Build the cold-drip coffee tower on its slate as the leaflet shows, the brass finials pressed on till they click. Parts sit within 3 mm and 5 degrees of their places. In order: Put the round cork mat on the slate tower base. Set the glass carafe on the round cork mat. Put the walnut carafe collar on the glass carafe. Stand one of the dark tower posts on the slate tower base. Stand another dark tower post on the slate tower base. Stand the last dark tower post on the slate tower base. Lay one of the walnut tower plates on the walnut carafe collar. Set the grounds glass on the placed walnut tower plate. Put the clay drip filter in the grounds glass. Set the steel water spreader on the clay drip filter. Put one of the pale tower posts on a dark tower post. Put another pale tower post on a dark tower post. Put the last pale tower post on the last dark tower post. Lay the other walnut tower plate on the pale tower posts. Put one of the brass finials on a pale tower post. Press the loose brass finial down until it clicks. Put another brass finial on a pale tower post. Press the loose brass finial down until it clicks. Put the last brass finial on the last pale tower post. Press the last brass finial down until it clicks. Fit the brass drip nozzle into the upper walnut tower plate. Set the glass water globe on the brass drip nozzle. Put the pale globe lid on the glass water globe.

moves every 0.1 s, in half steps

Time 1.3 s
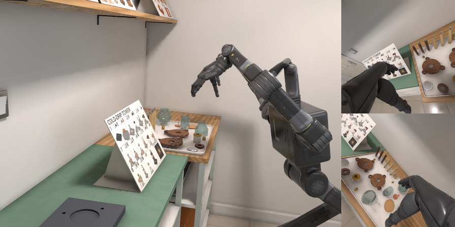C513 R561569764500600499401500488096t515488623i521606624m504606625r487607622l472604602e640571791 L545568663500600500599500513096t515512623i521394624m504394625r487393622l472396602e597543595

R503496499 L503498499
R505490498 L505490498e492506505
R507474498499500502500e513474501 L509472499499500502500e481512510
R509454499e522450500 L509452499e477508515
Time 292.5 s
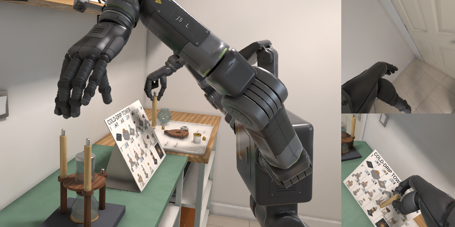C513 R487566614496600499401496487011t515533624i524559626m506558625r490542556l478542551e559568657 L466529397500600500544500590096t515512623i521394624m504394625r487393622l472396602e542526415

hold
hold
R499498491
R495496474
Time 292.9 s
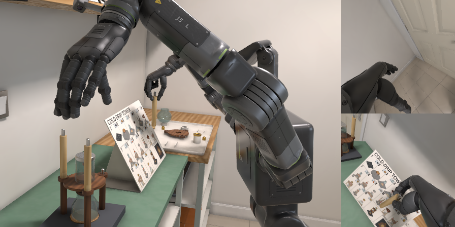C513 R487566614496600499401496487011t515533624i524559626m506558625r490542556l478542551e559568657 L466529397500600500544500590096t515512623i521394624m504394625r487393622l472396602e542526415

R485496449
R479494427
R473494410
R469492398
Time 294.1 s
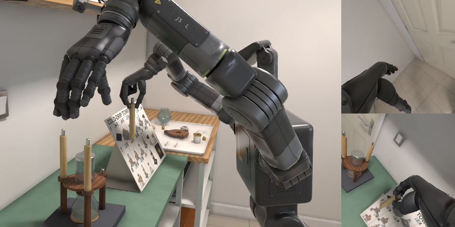C513 R469563556497600500401497487011t515533624i524559626m506558625r490542556l478542551e517550627 L466529396500600500544500590096t515512623i521394624m504394625r487393622l472396602e542526415

R470492394e451470412
R470492396e458472410
R470494396
R469494398499502502500
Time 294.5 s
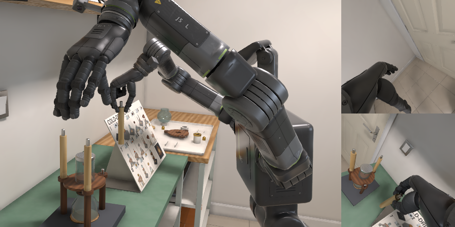C513 R462562534497600500401497487011t515533624i524559626m506558625r490542556l478542551e508544609 L466529396500600500544500590096t515512623i521394624m504394625r487393622l472396602e542525415

R469500398
R468508400
R475524411
R479534432e486508437
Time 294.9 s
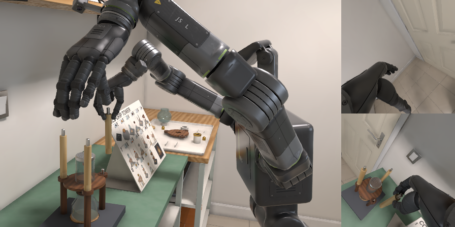C513 R455564513497600500401497488011t515533624i524559626m506558625r490542556l478542551e503543589 L466529396500600500544500590096t515512623i521394624m504394625r487393622l472396602e542526415

R487536461e492510467
R495530485
R501520498
R504510501
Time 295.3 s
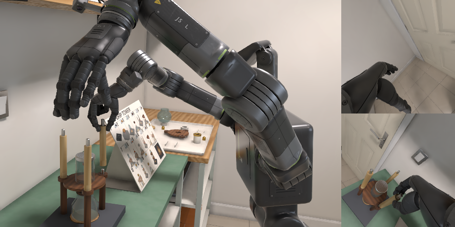C513 R453571508497600500401497488011t515533624i524559626m506558625r490542556l478542551e501545585 L466529396500600500544500590096t515512623i521394624m504394625r487393622l472396602e542526415

R504502501
hold
hold
hold
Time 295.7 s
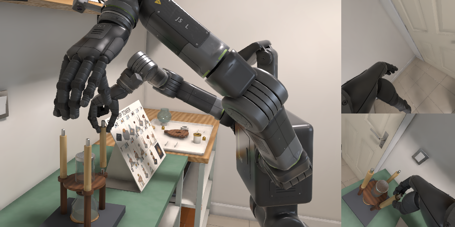C513 R453571507497600499401497488011t515533624i524559626m506558625r490542556l478542551e501546585 L466529396500600500544500590096t515512623i521394624m504394625r487393622l472396602e542526415

Ri498486495m499492497r499501499
hold
R503498503
R502498505
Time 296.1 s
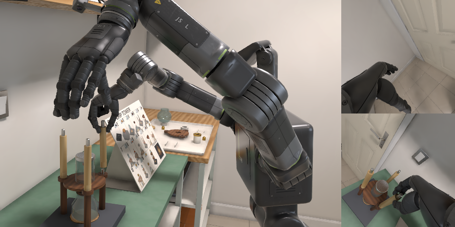C513 R454572508497600499401497488010t514533624i525559626m505558625r490543556l478542551e501546585 L466529396500600500544500590096t515512623i521394624m504394625r487393622l472396602e542526415

hold
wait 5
R502498501
R500500500499500502500
R501504498
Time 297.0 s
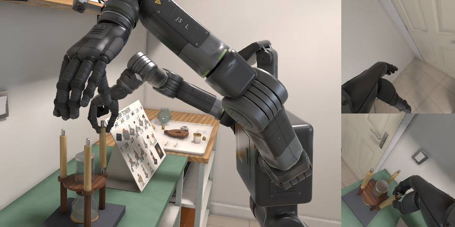C513 R453572507496600499401496488010t514533624i526559626m505558625r490543556l478542551e501546585 L466529396500600500544500590096t515512623i521394624m504394625r487393622l472396602e542526415

R502506501
R502506501t505521492m501494497
R501506503
R503506503
